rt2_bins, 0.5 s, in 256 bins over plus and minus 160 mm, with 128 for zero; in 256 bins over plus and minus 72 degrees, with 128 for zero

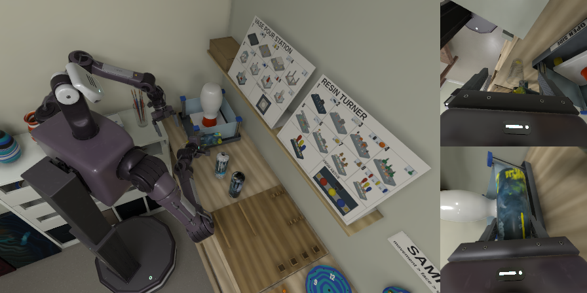R 530 -159 149, 90 10 -42, -36 -35 -86, 65. L 481 30 162, -18 -47 -86, 97 -22 -8, 110. Base. Camera -219 -591 1174, 58 25 -78, 50 -86 9

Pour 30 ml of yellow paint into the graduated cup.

0 126 130 141 115 114 129 127 128 128 128 128 128 128 0 128 128 128
